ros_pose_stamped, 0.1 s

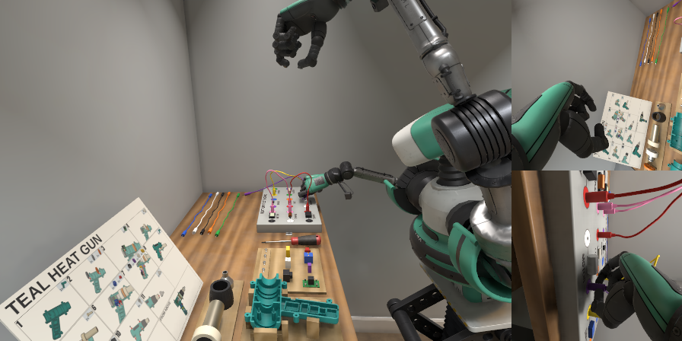R 407 -527 48, 41 -62 -67, 87 48 9, 0, tips 14 38 104, 18 59 109, 7 45 63, -10 43 56, -22 41 51. L 477 135 561, 34 20 -92, -72 68 -12, 13, tips 17 -27 107, 17 -66 107, 6 -44 75, -10 -40 66, -21 -39 59. Base. Camera 496 760 536, 9 -96 -27, -100 -8 -5
right_pose: {position: {x: 0.4066, y: -0.5271, z: 0.0475}, orientation: {x: 0.483, y: 0.776, z: -0.170, w: 0.368}}
right_gripper: {position: 0.0000}
right_thumb: {thumb_x: 0.0138, thumb_y: 0.0381, thumb_z: 0.1045}
right_index: {index_x: 0.0180, index_y: 0.0589, index_z: 0.1090}
right_middle: {middle_x: 0.0068, middle_y: 0.0447, middle_z: 0.0629}
right_ring: {ring_x: -0.0099, ring_y: 0.0434, ring_z: 0.0558}
right_little: {little_x: -0.0219, little_y: 0.0413, little_z: 0.0509}
left_pose: {position: {x: 0.4772, y: 0.1354, z: 0.5612}, orientation: {x: -0.399, y: 0.894, z: 0.023, w: 0.200}}
left_gripper: {position: 0.0127}
left_thumb: {thumb_x: 0.0174, thumb_y: -0.0273, thumb_z: 0.1067}
left_index: {index_x: 0.0173, index_y: -0.0664, index_z: 0.1074}
left_middle: {middle_x: 0.0064, middle_y: -0.0435, middle_z: 0.0745}
left_ring: {ring_x: -0.0098, ring_y: -0.0400, ring_z: 0.0661}
left_little: {little_x: -0.0213, little_y: -0.0389, little_z: 0.0594}
base: {forward: 0.0000, left: 0.0000, turn_left: 0.000}

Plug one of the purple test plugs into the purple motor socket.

right_pose: {position: {x: 0.4065, y: -0.5271, z: 0.0430}, orientation: {x: 0.482, y: 0.780, z: -0.172, w: 0.360}}
right_thumb: {thumb_x: 0.0188, thumb_y: 0.0491, thumb_z: 0.0985}
right_index: {index_x: 0.0210, index_y: 0.0439, index_z: 0.0990}
right_middle: {middle_x: 0.0068, middle_y: 0.0437, middle_z: 0.0679}
right_ring: {ring_x: -0.0109, ring_y: 0.0434, ring_z: 0.0588}
right_little: {little_x: -0.0219, little_y: 0.0413, little_z: 0.0539}
left_pose: {position: {x: 0.4798, y: 0.1333, z: 0.5607}, orientation: {x: -0.399, y: 0.895, z: 0.024, w: 0.199}}
left_gripper: {position: 0.0125}
left_thumb: {thumb_x: 0.0174, thumb_y: -0.0269, thumb_z: 0.1068}
left_index: {index_x: 0.0173, index_y: -0.0668, index_z: 0.1074}
left_middle: {middle_x: 0.0056, middle_y: -0.0433, middle_z: 0.0748}
left_ring: {ring_x: -0.0098, ring_y: -0.0401, ring_z: 0.0657}
left_little: {little_x: -0.0209, little_y: -0.0391, little_z: 0.0591}
base: {forward: -0.0001, left: 0.0001, turn_left: 0.000}
